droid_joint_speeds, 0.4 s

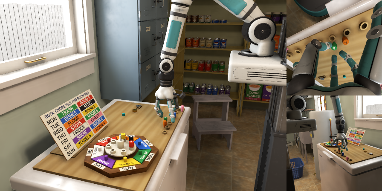R joints -11 44 124 -1 12 -1, 448 79 67, 0 0 -100, 97 24 0, 31, tips 0 -24 147, 113 -36 129, 14 19 146, -14 19 147, -113 -37 129. Torso joints 861. Base. Camera 162 1226 568, 31 -89 -32, -94 -33 -1

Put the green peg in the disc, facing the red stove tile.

[0.00, 0.15, -0.06, -0.01, -0.09, 0.01, 0.89, 0.000, 0.023, 0.002, 0.000, 0.000, 0.000, -0.011, -0.012, 0.001, 0.011, -0.015, 0.002, 0.000, 0.000, 0.000, 0.000, 0.000, 0.000, 0.000]
